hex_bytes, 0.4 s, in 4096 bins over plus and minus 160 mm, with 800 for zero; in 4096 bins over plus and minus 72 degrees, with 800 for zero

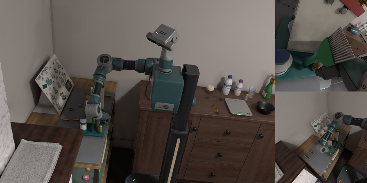R -118 1114 1361, 0 100 2, 51 -1 86, 29, tips 15 25 125, 24 69 126, 7 69 126, -10 41 65, -22 40 58. Base. Camera 1194, 5 52 85, 99 -10 0

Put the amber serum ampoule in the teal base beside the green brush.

7648534E9800800800B2D8008008008008008008008008008007F38018067EF819800800800
